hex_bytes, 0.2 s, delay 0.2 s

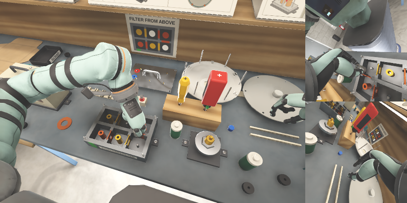R 358 395 225, 0 100 0, -72 0 69, 12, tips 12 22 105, 13 57 106, 6 36 62. L -63 396 191, -6 100 6, -59 -8 81, 4, tips 13 -28 105, 13 -53 105, 6 -38 53. Base. Head 17 46. Camera 1350, -3 80 60, 100 4 0

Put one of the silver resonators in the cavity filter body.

800800800800800800D8A80080080080080080080080080081D7E18D0833801868FE5800800800800800800800800800800800800800800
